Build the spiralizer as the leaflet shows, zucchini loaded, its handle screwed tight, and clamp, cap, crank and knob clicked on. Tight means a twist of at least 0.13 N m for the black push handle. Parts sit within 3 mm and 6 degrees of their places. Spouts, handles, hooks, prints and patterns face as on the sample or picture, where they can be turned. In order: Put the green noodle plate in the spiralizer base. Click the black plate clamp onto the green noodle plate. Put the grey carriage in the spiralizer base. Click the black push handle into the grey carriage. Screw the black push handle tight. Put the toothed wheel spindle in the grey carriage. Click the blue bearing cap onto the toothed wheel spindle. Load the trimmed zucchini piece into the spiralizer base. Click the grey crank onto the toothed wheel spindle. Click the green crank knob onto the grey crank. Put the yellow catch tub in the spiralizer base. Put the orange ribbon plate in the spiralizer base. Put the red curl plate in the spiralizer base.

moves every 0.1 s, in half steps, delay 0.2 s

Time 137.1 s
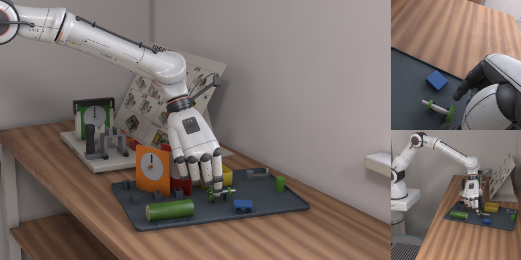C517 R513644614519595525531518407031t521530677i521603678m509562605r486557594l470555585e391546601

Rt500505500i500494500
Rt500504500i500494500
Rt500499500i500494500
Ri500493500
Rt501513497i501487496m500500498r500500498l500500498
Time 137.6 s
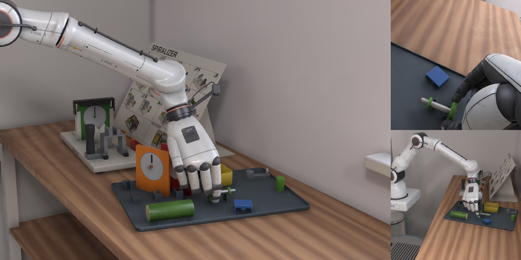C517 R513649614520595525531518407020t521537677i522594679m509562605r486557594l470555585e392547602

Rt502528493i503477492m500500496r500500496l501500496
Rt503539487i505469487m500500495r500500496l501501496
Rt503537488m500500495r500500496l501501496
Rt504537488i506468488m500500495r500500496l501501496
Rm500500496r500500496
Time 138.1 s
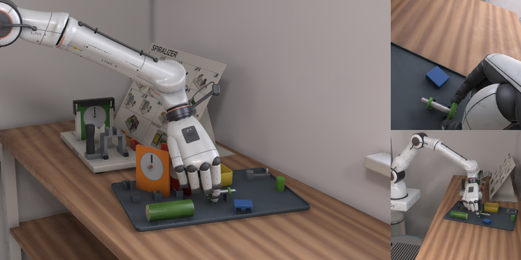C517 R513649614520595525531518407017t521538677i521590678m509562601r486557590l470556581e392547602

Rm500500496r500501496l500501497
Ri504467487m500500496r499501496l500501497
Rt503527492i502474491r500500498l500500498
Rt501509498i501491498m500500501r500500501l501499501
Rt500499500i501501500m500500503r500500503
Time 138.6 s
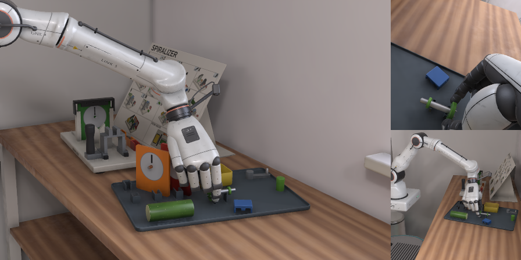C517 R513649614520595525531518407017t521539677i523591678m509562594r486558584l470558575e392547602

Rt500499500i501501500r500500502l500500502
Rt500498500i501501500l500500501
Rt500498500i501501500
Rt500495500i500505500m500500502r500500501l501500501
Rt500495500i498508500m500500505r500500503l500500502
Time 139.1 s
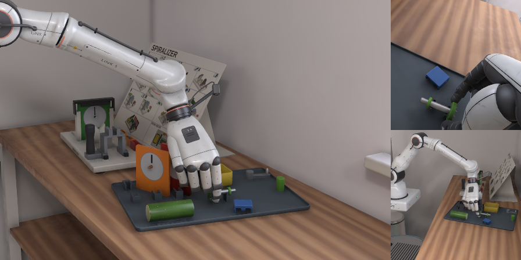C517 R513649614520595525531518407021t521536677i523594678m509562596r486557586l470557577e392547602

Ri498506500m500500507r499501505l500500504
Rt500499500m500500506r499501505l500500504
Rr500500503
Rm500500502r500500502l500500502
R500496500r500499502l500499502
